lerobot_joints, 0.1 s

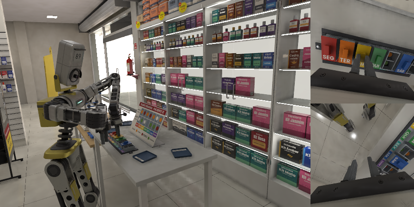R joints 85 30 -95 133 -98 88 119, 266 -68 101, 0 0 -100, 26 96 0, 32. L joints -61 141 36 136 -104 51 -57, 300 181 55, 6 0 -100, 50 -86 3, 13. Torso joints 474. Base. Camera 625 -1321 589, -2 98 -20, 100 1 -5
{"right_j1.pos": 85.4, "right_j2.pos": 29.6, "right_j3.pos": -94.8, "right_j4.pos": 133.4, "right_j5.pos": -97.6, "right_j6.pos": 87.6, "right_j7.pos": 119.4, "right_grip.pos": 29, "left_j1.pos": -61.1, "left_j2.pos": 140.8, "left_j3.pos": 36.2, "left_j4.pos": 136.3, "left_j5.pos": -103.7, "left_j6.pos": 50.9, "left_j7.pos": -57.1, "left_grip.pos": 12, "t1.pos": 473.5, "forward.pos": 0.0, "left.pos": 0.0, "turn_left.pos": 0.0}

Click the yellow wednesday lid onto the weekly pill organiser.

{"right_j1.pos": 85.3, "right_j2.pos": 29.5, "right_j3.pos": -94.9, "right_j4.pos": 133.3, "right_j5.pos": -97.8, "right_j6.pos": 87.6, "right_j7.pos": 119.4, "right_grip.pos": 29, "left_j1.pos": -62.6, "left_j2.pos": 141.0, "left_j3.pos": 36.1, "left_j4.pos": 135.8, "left_j5.pos": -105.5, "left_j6.pos": 50.7, "left_j7.pos": -56.2, "left_grip.pos": 8, "t1.pos": 474.5, "forward.pos": -0.2, "left.pos": 0.0, "turn_left.pos": 0.0}
